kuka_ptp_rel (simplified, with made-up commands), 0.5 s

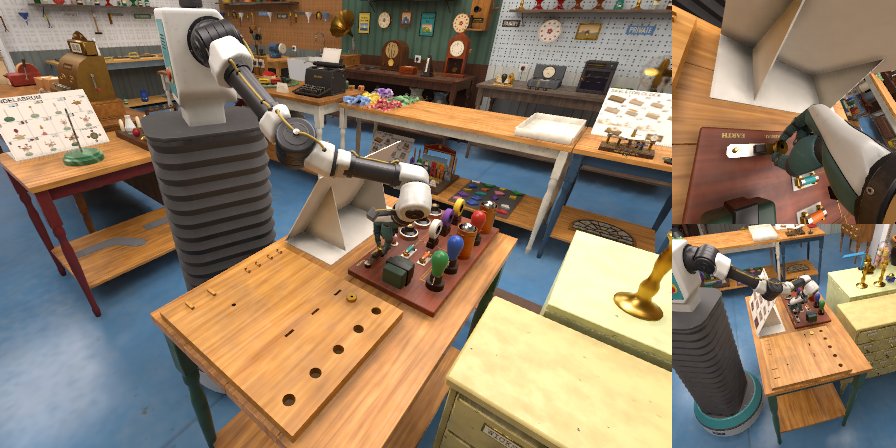R joints 16 50 49 83 -94 -114, 310 -543 31, 0 0 -100, 15 99 0, 10, tips 16 29 124, 15 64 125, 7 45 70, -10 42 62, -22 41 56. Torso joints 445. Base. Camera -219 -1184 597, 43 74 -51, 87 -50 1

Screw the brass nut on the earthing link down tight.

PTP_REL {A1 -0.03, A2 0.01, A3 0.05, A4 0.02, A5 0.01, A6 0.03}
GRIP(10.7)
SET_thumb({thumb_x -14.5, thumb_y 0.2, thumb_z -0.1})
SET_index({index_x 13.1, index_y 0.0, index_z -0.2})
